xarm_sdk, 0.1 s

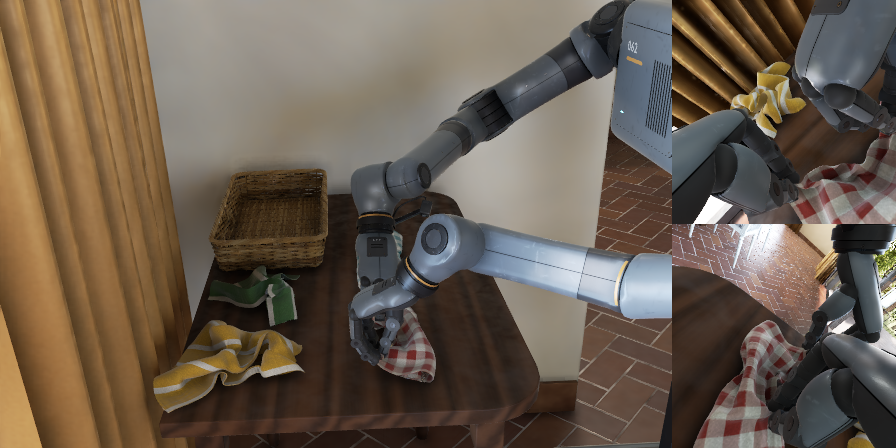R 558 73 47, 1 1 -100, 8 100 1, 0, tips 16 34 123, 23 46 123, 6 46 123, -13 47 121. L 582 182 54, 0 -1 -100, -98 22 0, 0, tips 16 -39 124, 24 -50 125, 6 -48 125, -13 -48 121. Base. Camera 647 1064 648, -1 -92 -40, -100 3 -4
right.set_servo_cartesian([557.9, 72.9, 46.8, 179.4, 0.6, 175.3])
right.set_gripper_position(0)
right.move_thumb(15.6, 33.8, 122.8)
right.move_index(23.4, 46.0, 123.4)
right.move_middle(5.6, 45.9, 123.4)
right.move_ring(-12.6, 47.3, 121.2)
left.set_servo_cartesian([581.9, 181.5, 54.4, -179.7, -0.3, -102.7])
left.set_gripper_position(0)
left.move_thumb(16.0, -39.1, 124.0)
left.move_index(23.8, -50.5, 124.9)
left.move_middle(5.6, -48.2, 125.2)
left.move_ring(-12.6, -47.8, 121.0)
base.move(0.0, 0.0, 0.0)

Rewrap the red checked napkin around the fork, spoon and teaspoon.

right.set_servo_cartesian([552.4, 68.6, 57.7, 179.9, 0.5, 175.3])
right.move_thumb(18.8, 50.7, 117.4)
right.move_index(22.3, 35.9, 119.0)
right.move_middle(5.6, 42.0, 121.1)
right.move_ring(-13.1, 47.8, 120.4)
left.set_servo_cartesian([573.2, 182.8, 67.2, -179.8, -0.3, -102.7])
left.move_thumb(19.2, -61.2, 115.4)
left.move_index(22.8, -37.1, 118.9)
left.move_middle(5.6, -41.0, 121.4)
left.move_ring(-12.2, -48.3, 121.2)
